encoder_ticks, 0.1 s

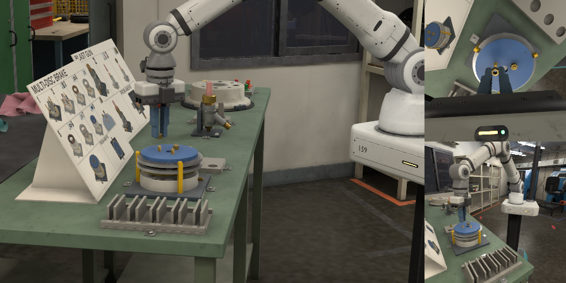R joints 20 45 77 -1 57 -109, 667 -223 138, 1 -1 -100, -100 2 -1, 12. Torso joints 585. Base. Camera 1468 1197 545, -54 -80 -25, -83 55 2
2275,2565,2925,2040,2695,813,12,585,0,0,2048

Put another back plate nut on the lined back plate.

2275,2567,2931,2040,2687,813,0,585,0,0,2048
